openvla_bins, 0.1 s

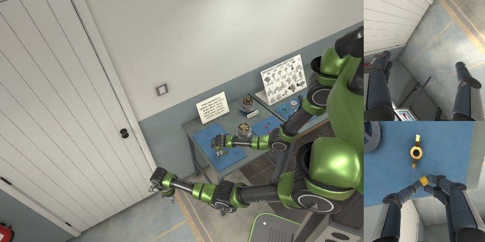R 256 236 1578, 15 69 70, 33 64 -70, 4, tips 0 -11 144, 12 13 146, -12 6 144. L -114 425 1260, -29 51 81, 86 52 -1, 126, tips 0 75 145, 12 -74 147, -12 -74 147. Base. Camera 2184, -15 -69 -71

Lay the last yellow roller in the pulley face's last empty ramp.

136 112 124 126 129 133 0 128 128 128 128 128 128 128 128 128 128 128 128 128 128 128 255 128 128 128 128 128 128 128 128 128 128 128 128
